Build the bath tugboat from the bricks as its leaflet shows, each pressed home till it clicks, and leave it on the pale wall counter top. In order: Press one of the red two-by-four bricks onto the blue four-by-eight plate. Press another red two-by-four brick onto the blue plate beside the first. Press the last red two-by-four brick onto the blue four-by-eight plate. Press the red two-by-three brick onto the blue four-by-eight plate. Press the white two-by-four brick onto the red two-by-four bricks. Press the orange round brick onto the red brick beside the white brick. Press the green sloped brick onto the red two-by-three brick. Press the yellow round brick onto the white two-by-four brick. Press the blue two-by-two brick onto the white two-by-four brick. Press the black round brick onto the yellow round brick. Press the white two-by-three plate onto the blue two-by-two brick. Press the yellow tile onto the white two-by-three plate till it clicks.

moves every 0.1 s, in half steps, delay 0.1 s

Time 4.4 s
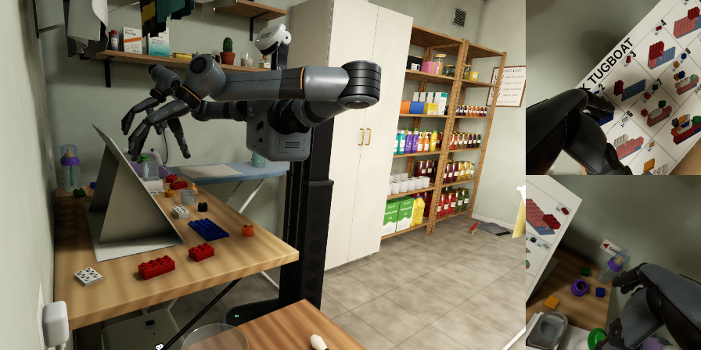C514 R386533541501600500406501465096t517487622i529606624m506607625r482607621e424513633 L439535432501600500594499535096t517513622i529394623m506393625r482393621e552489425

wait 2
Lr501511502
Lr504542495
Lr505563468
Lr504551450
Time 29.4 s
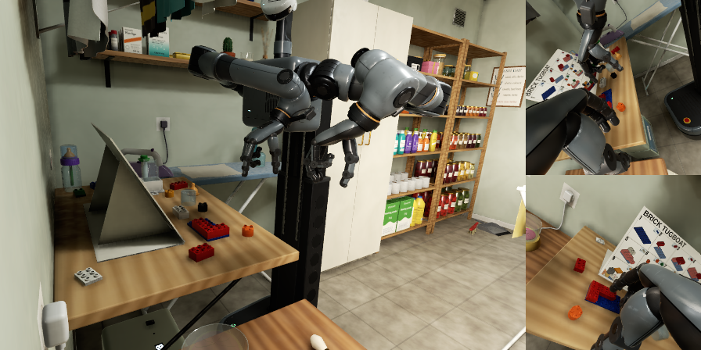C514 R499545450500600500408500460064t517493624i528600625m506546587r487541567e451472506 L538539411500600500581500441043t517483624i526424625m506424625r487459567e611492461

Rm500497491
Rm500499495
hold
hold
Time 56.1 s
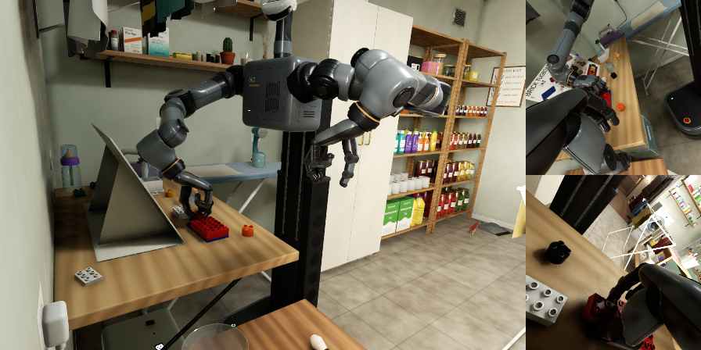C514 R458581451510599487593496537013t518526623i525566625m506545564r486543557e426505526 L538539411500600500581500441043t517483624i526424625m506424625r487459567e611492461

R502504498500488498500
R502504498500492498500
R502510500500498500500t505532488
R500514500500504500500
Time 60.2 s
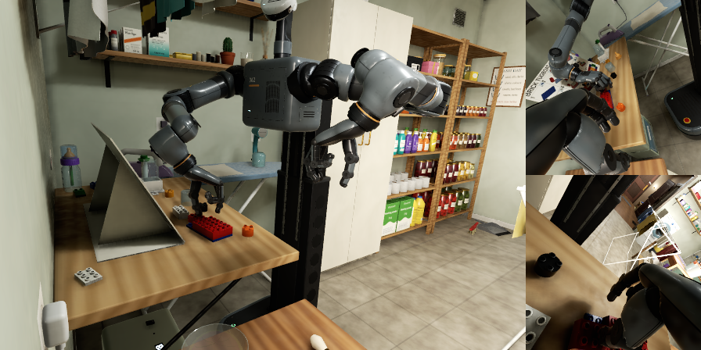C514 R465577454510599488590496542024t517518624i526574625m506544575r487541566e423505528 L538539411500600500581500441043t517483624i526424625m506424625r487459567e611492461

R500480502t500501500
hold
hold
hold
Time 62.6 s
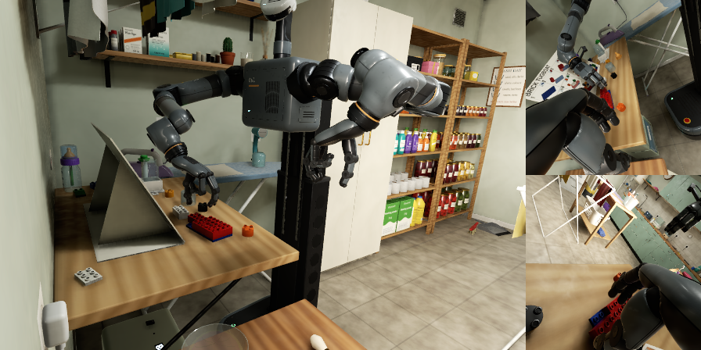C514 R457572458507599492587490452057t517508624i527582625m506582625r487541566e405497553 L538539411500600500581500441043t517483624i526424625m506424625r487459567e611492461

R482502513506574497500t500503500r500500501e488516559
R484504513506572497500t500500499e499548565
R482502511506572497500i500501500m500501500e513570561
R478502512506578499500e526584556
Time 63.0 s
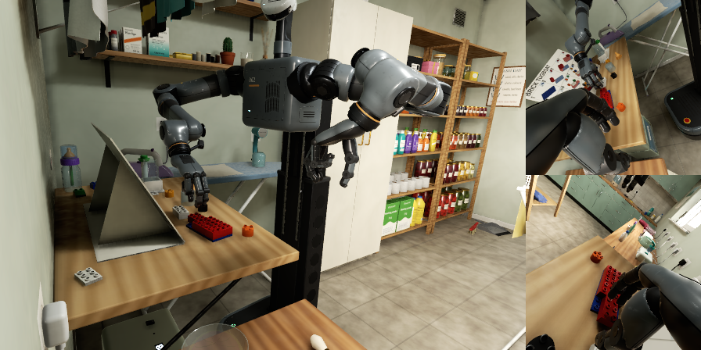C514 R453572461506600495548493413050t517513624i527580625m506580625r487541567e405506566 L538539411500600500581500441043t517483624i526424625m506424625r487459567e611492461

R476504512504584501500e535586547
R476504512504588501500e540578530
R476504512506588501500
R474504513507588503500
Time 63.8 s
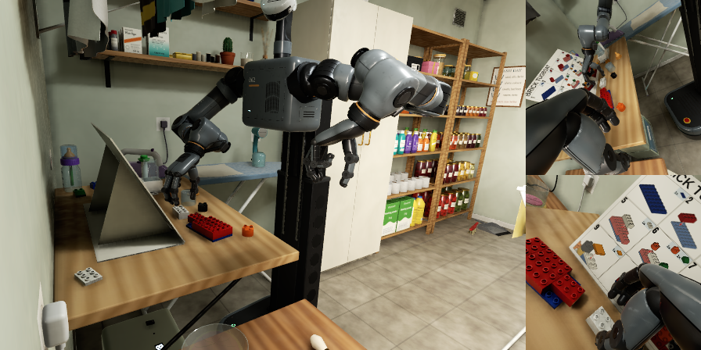C514 R443574467503600498430500429051t517513623i527580625m506580625r487541567e422533568 L538539411500600500581500441043t517483624i526424625m506424625r487459567e611492461

R491510506505534503500e523514478
R494506503503516504500e512506488
hold
hold
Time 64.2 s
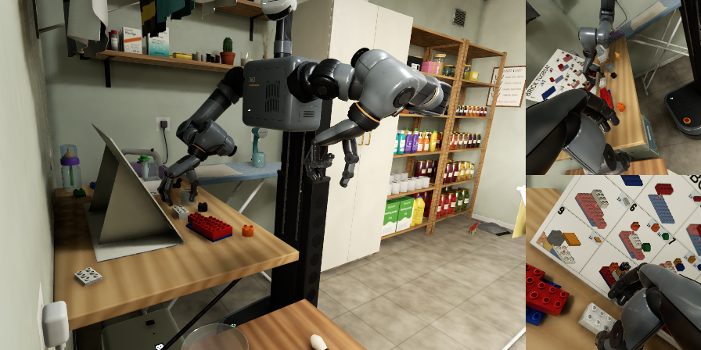C514 R441575468500600500416500447051t517513623i527580625m506580625r487541567e425535565 L538539411500600500581500441043t517483624i526424625m506424625r487459567e611492461

hold
R500520502t500505500i500495500m500496500
R499540504502498500500m500495500
R498536502t500505500i500495500m500495500
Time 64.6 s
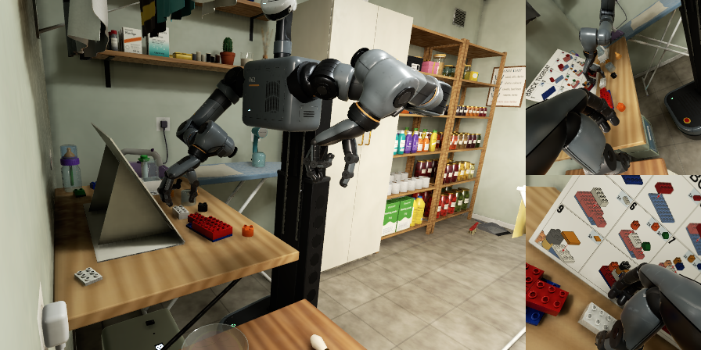C514 R441578469500600500416500446046t517515623i526578625m506578625r487541567e426535566 L538539411500600500581500441043t517483624i526424625m506424625r487459567e611492461

R500522500t500504500i499494500m500495500
R500512502t500504500i499494500m500495500
Ri499494500m500495500
Rt500503500i499494500m500495500
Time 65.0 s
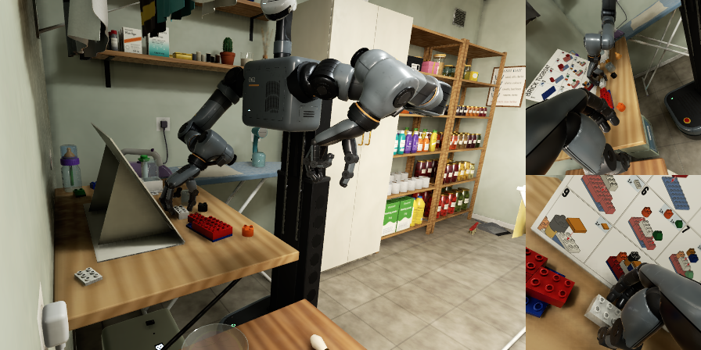C514 R441583469500600501416500446034t517520623i526570625m506572625r487541567e427536566 L538539411500600500581500441043t517483624i526424625m506424625r487459567e611492461

Rt500503500i499494500m500495500
Rt500504500i499494500m500495500
R500498500t500499500i500499499m500495500
R500486500t500507499i500495498m500497499r500500499
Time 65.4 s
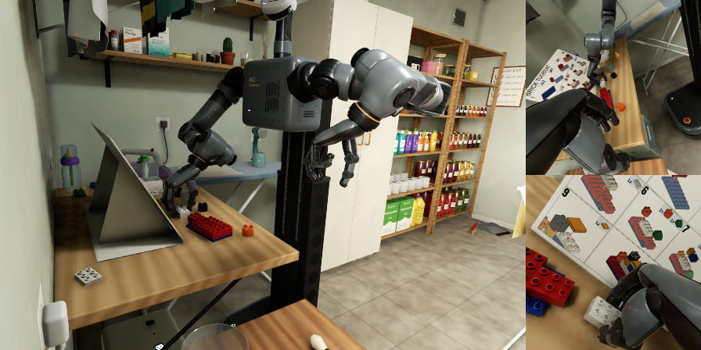C514 R441583469500600501416500446029t517521624i525565625m506566625r487541567e427536566 L538539411500600500581500441043t517483624i526424625m506424625r487459567e611492461

R500470498t501521495i499490496m500493496r500500497
R503460495t503533490i499485495m500488494e490492490
R512454488500496500500t504534489i499483495m500486494r500500497e492490479
R532462464500492500500i499482495m500485494r500500497e505492457
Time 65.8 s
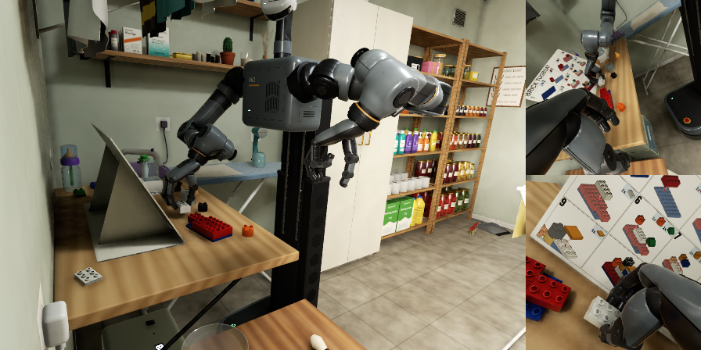C514 R441576468500600500416500445026t516523623i525565624m506566624r487541564e425535564 L538539411500600500581500441043t517483624i526424625m506424625r487459567e611492461

R554474440500488500500i499482494r500500497e519494434
R568484425500484500500r500500497e529494422
R575490418500482500500t504533488r500500497e535490419
R572498423500482500500e538486424
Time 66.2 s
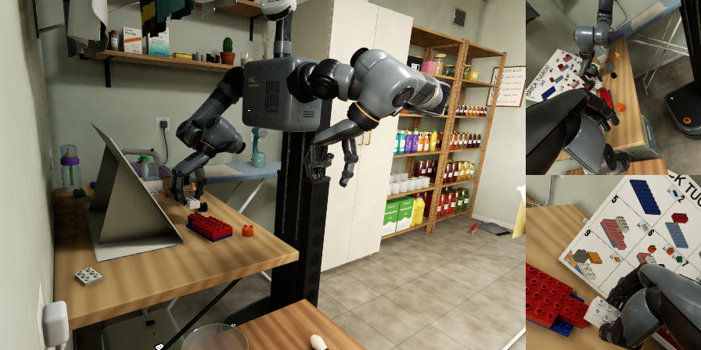C514 R454571454500600501422501437025t516523623i525564625m506565624r487541560e431533547 L538539411500600500581500441043t517483624i526424625m506424625r487459567e611492461

R561504432498484500500r500501497e536486439
R541510454498490498500e526492461
R522514476498494498500
R509510492r500501499
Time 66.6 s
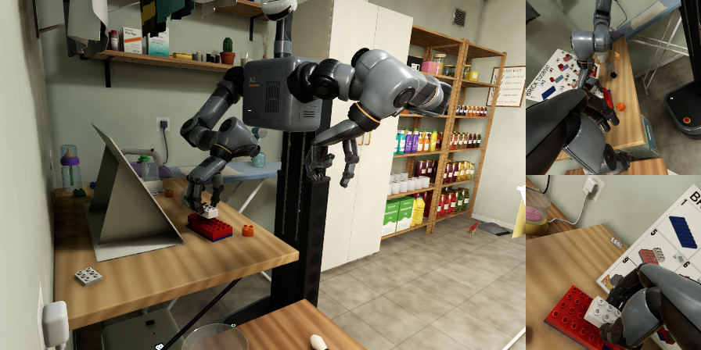C514 R465572442500600501429501430025t516523623i525564625m506565624r487542557e437531538 L538539411500600500581500441043t517483624i526424625m506424625r487459567e611492461

hold
hold
hold
R498508500500506500500
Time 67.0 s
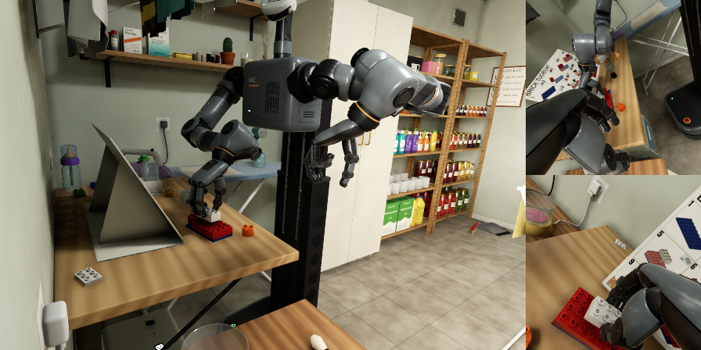C514 R466573441500600500429500429025t516523623i525564625m506565624r486542556e438531538 L538539411500600500581500441043t517483624i526424625m506424625r487459567e611492461

R498512502502510502500
R500510502
R500508500
R500506500
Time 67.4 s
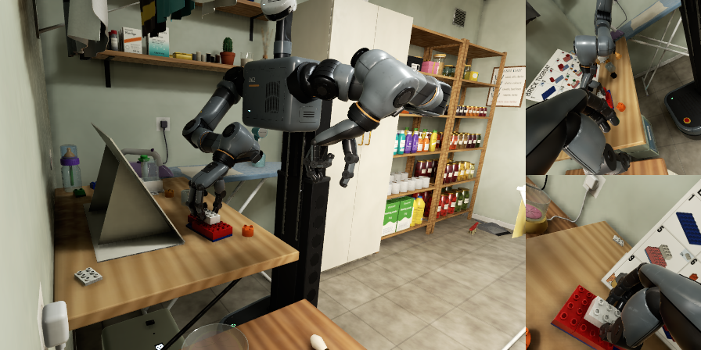C514 R466575441500600501426500432025t516523623i525565625m506565624r486542556e439532537 L538539411500600500581500441043t517483624i526424625m506424625r487459567e611492461

R500506502t505533488
hold
hold
hold
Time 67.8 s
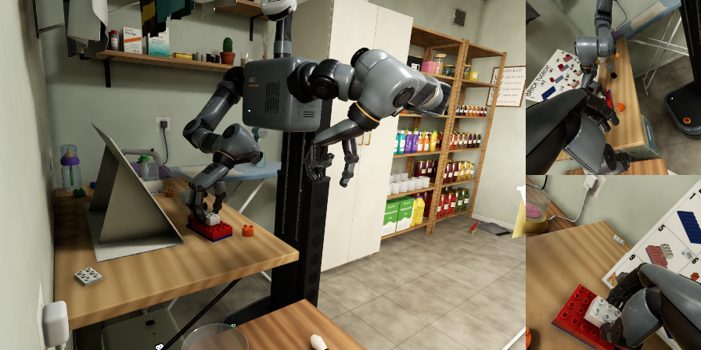C514 R466575441500600501426500432025t516523623i525565625m506566624r486542556e439532537 L538539411500600500581500441043t517483624i526424625m506424625r487459567e611492461

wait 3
R502506502
R502514502
R500522500
R500528502
R500534502
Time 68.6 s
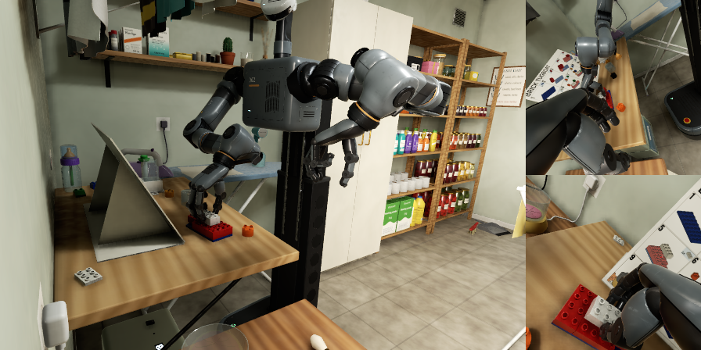C514 R466576441500600500426500432025t516523623i525565625m506565624r486542556e440532537 L538539412500600500581500441043t517483624i526424625m506424625r487459567e611492461

R500534500t504532489
hold
hold
hold
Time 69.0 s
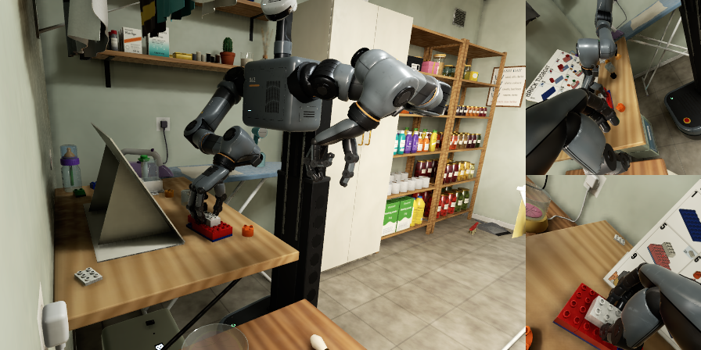C514 R466577441499600500426499432025t516523623i525564625m506565624r486542556e440532537 L538539412500600500581500441043t517483624i526424625m506424625r487459567e611492461

R500514502
R500504502
R500498500
R500494502
R500492502
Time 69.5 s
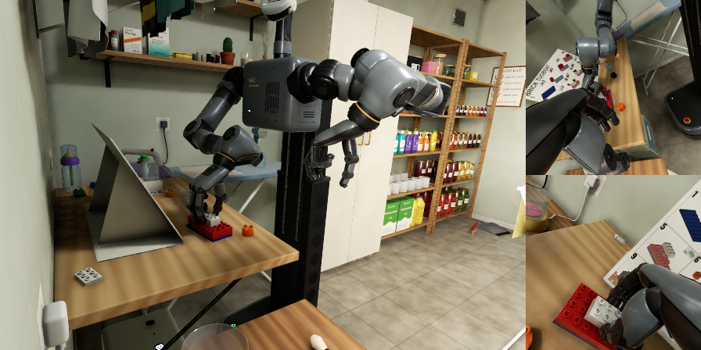C514 R466576441500600501426500432025t516523623i525564625m506565624r486542556e440532538 L538539411500600500581500441043t517483624i526424625m506424625r487459567e611492461

hold
hold
hold
R500504500t503525493i499486496m500488496 Lt500502500i500497500m500497500
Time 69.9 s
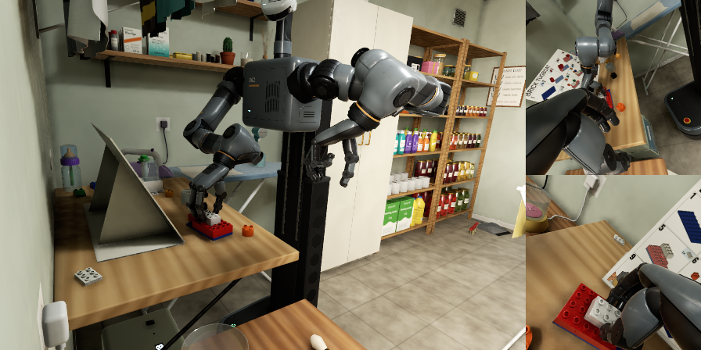C514 R466575442500600501426500432025t516523623i525564625m506566624r486542556e440532537 L538539411500600500581500441043t517483624i526424625m506424625r487459567e611492461

R500508500t501509499i500495499m500496499
Rt500499500i500501500m500501500
Rt500499500 L498502502
Rt500499500i500502500m500502500 L487510508500506500500
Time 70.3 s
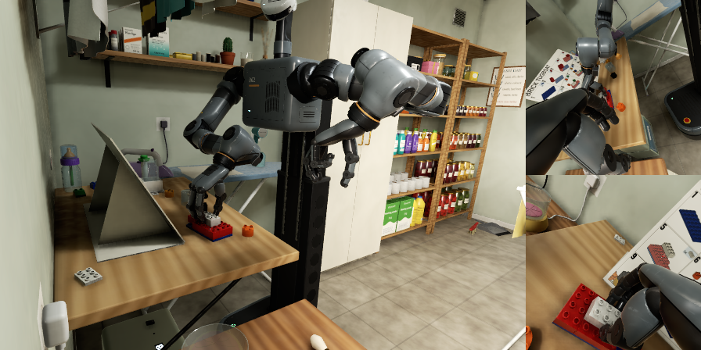C514 R466576441500600501426500432029t516521623i525566625m506567625r486542556e440532538 L538539411500600500581500441048t516485624i526421625m506421625r487459567e611492461

R500500500t500499500i500502500m500502500 L473520517500516500500
R500486500t500496500i501507500m500506500r500499502 L449540531500528500500
R496472503t501494500i501509500m500508500r500499505 L425556546500540500500
R488470510500502500500t501497500r500499505e486492502 L414564554500546500500e452478433
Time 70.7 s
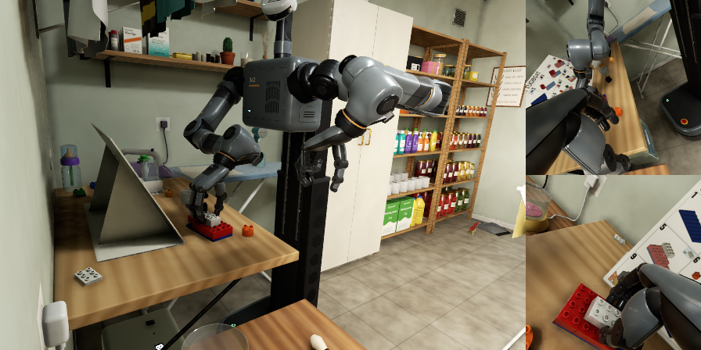C514 R466574442500600501426500432036t516518623i526571625m506571625r487542558e439532537 L530546416500600500570500429048t516485624i526421625m506421625r487459567e607491454

R477474522500506500500r500499506e480496514 L411566558498548500500
R461476541500510500500t500501500r500499505e473504533 L416564555498546500500e434510434
R446478562500514500500t500501500r500499504e464510551 L420562553500544502500e433570453
R434478576500518500500e461510566 L420562553500544502500e427598466
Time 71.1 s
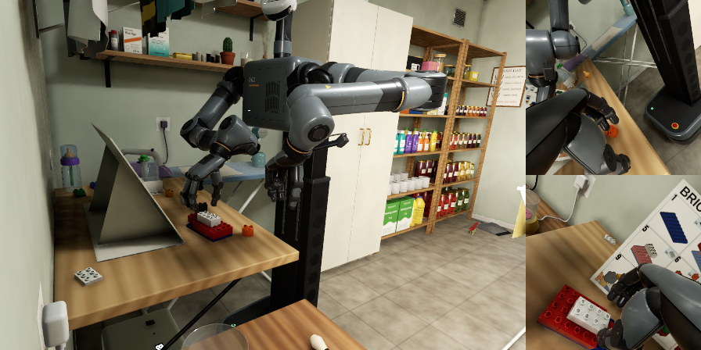C514 R460568448500600500423500437043t517516623i526576625m506576625r487540565e433532545 L511561428501600500541500409048t516485624i526421625m506421625r487459567e592495440

R424478586502520500500r500500501e461510578 L418562555500546502500e416596472
R419476591502522500500e464506583 L433552544498536502500
R415478594500522500500e466502587 L456540530498522502500
R417476594500522500500e471498588 L478524516498512500500
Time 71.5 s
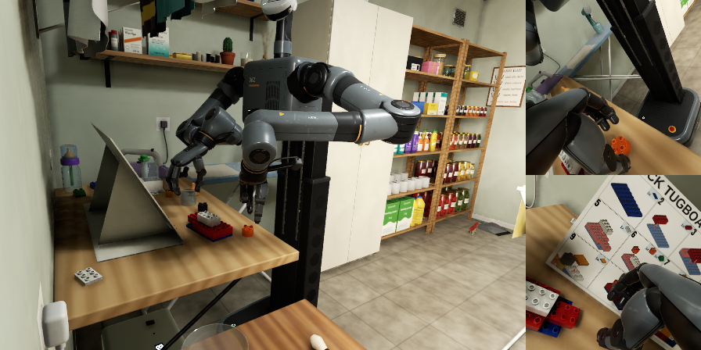C514 R443563467500600500414500449043t517517623i526576625m506576625r487540566e425534563 L496573438500600500512500401048t516485624i526421625m506421625r487459567e577511436

R421474593500524502500e476492585
R420472591502524502500e480488585 L502500500500500502500
R418472589502524502500e487486586
R416472590500524502500e490480585
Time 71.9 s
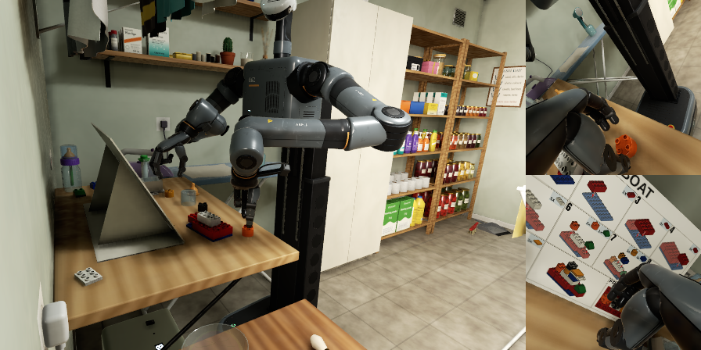C514 R424557487500600500406500465043t517517623i526576625m506576625r487540566e420531582 L494575439500600500508500400048t516485624i526421625m506421625r487459567e576512435

R416472590500524500500e493474587
R419470591500524500500
R420470591500524502500
R422470591502524502500
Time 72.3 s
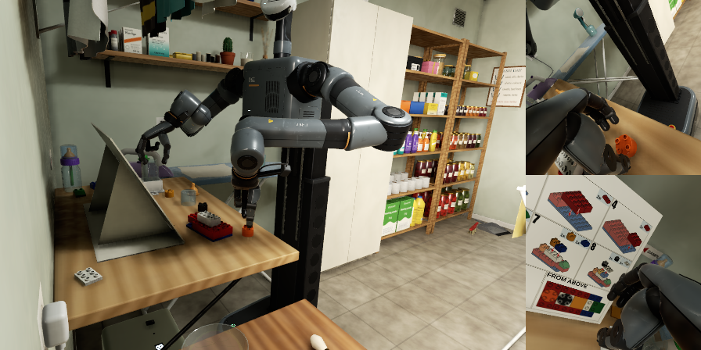C514 R406551507500600499401500483043t517517623i526576625m506576625r487540566e420526602 L494575439500600500509500400048t516485624i526421625m506421625r487459567e576512436

R424470590502524500500e508464572
R424470590502522500500
R428474586502522500500
R443482569502518500500
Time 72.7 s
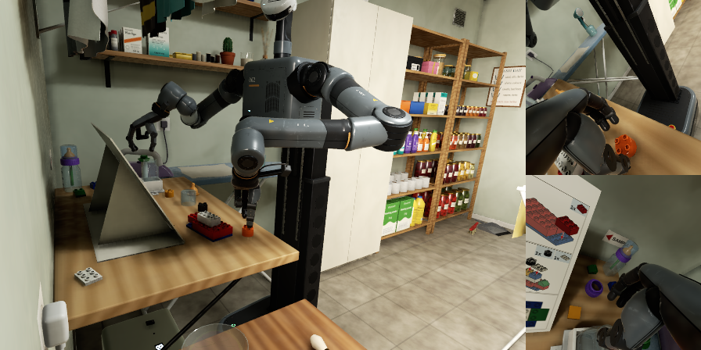C514 R389544527500600499400500500043t517517623i526576625m506576625r487540566e423518617 L494575439500600500509500400048t516485624i526421625m506421625r487459567e576512436

R463492545502512500500
R481498522 L500500500
R493500507500502502500
R498500500
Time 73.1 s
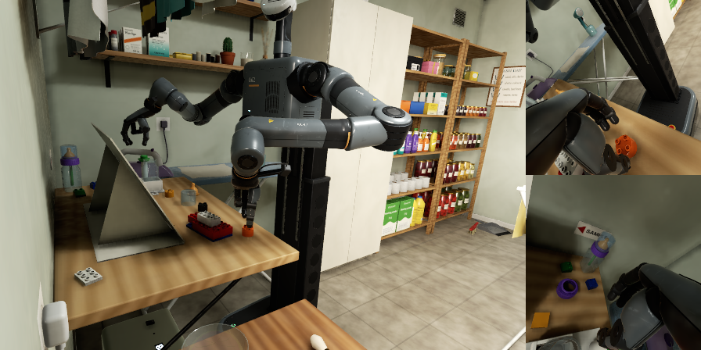C514 R381543536501600500400501508043t517517623i526576625m506576625r487540566e425517620 L494575439500600500509500400048t516485624i526421625m506421625r487459567e576512436

hold
Lt500499500m500501500
L500510500t500494500i500505500m500505500
L498526498
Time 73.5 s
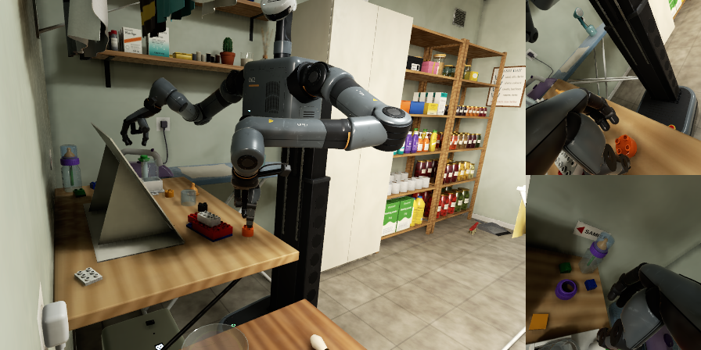C514 R381543536500600500400500508043t517517623i526576625m506576625r487540566e425517620 L494575439500600500509500400047t517485624i526421625m506421625r487459567e576513436

L498532498t500495500i500505500m500505500
L500526498t500496500i500505500m500505500
L500514498t500496500i500505500m500505500
Lt500496500i500505500m500505500
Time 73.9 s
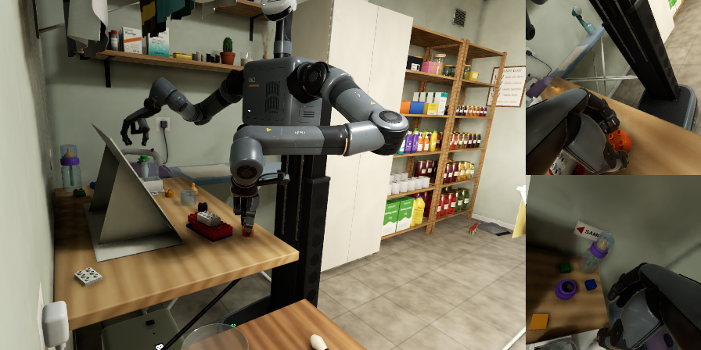C514 R381543536500600500400500508043t517517623i526576625m506576625r487540566e425517620 L494581439500600500509500400034t517478624i526428625m506428625r487459567e575515436

Lt500496500i500505500m500505500
Lt500496500i500505500m500505500
Lt500501500i500502500m500501500
Lt501487497i500505499m500506498r500500499
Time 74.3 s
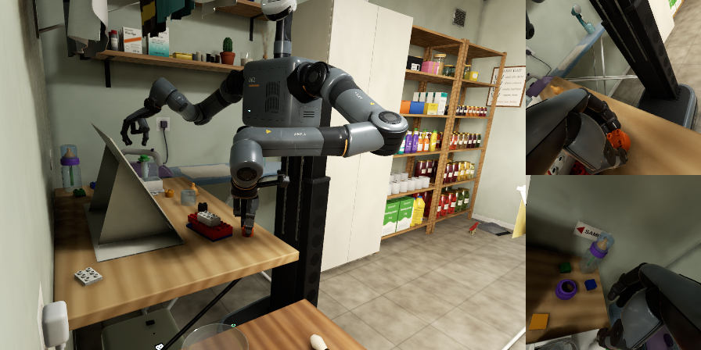C514 R381543536500600500400500508043t517517623i526576625m506576625r487540566e425517620 L494581439500600500509500400027t516476624i525433625m506433625r487459567e575515436

L500490500t503474491i499511496m500511495r500500497
L500472500t504466487i499515495m500515493
L498460498500488498500i499516495m500515493r500500497
L491456497500466498500i499517495m500517493r500500497
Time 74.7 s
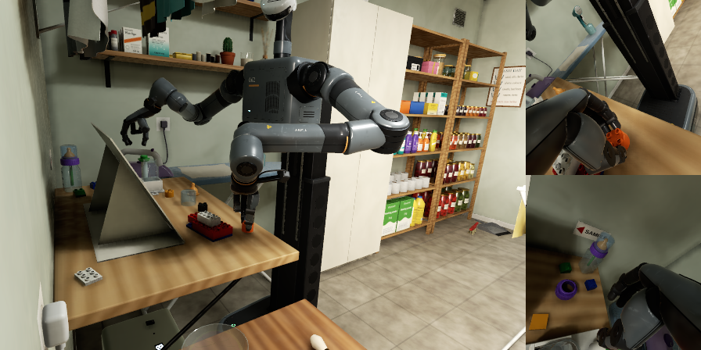C514 R381543536500600500400500508043t517517623i526576625m506576625r487540566e425517620 L493576439500600500512500401023t517473623i525433624m506433624r487459563e576513436

L487466496500442500500r500500497
L483480493500422502500r500500497
L478490492500412502500
L478492492500408502500r500499497
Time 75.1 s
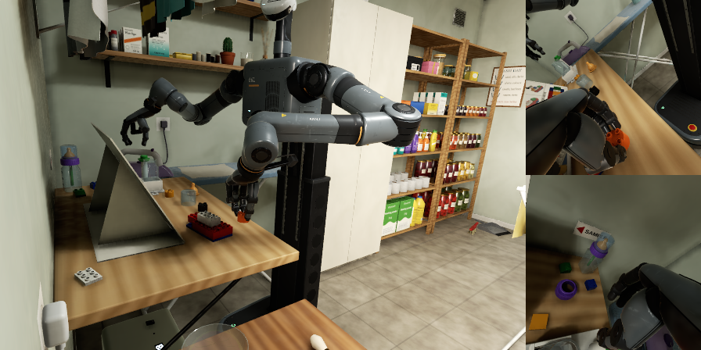C514 R381543536500600500400500508043t517517623i526576625m506576625r487540566e425517620 L489571437501600500563499422023t517473623i525433625m506434624r487459560e585509440

L478494490500408500500
L476496490500408500500
L476498492498406502500r500499499e530530544
L477500494498408502500e518566558
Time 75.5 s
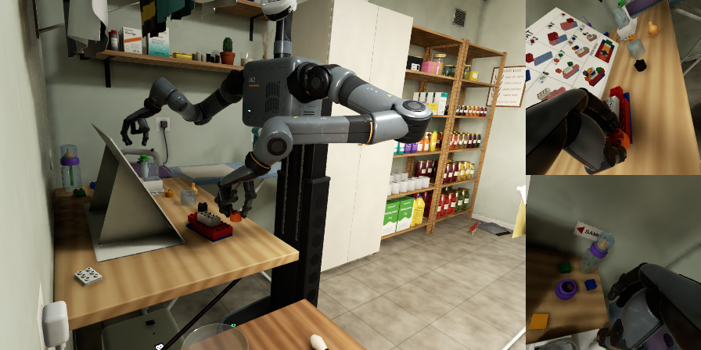C514 R381543536500600500400500508043t517517623i526576625m506576625r487540566e425517620 L484570435501600500598499482023t517473623i525433625m506434624r487458557e593510447

L477500494498408502500e498590567
L476500492498408500500e476602569
L476502492498408500500
L476504492498408500500
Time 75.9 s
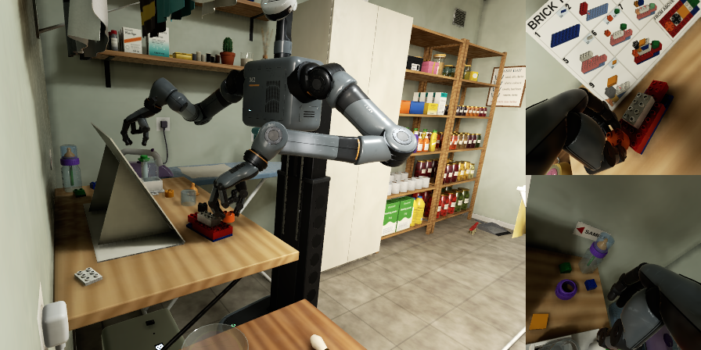C514 R381543536500600500400500508043t517517623i526576625m506576625r487540566e425517620 L479570433500600501587499550023t517473623i525433625m506434624r486458557e588531461

L479506496498422500500
L486512498498446500500
L492512499498470498500
hold
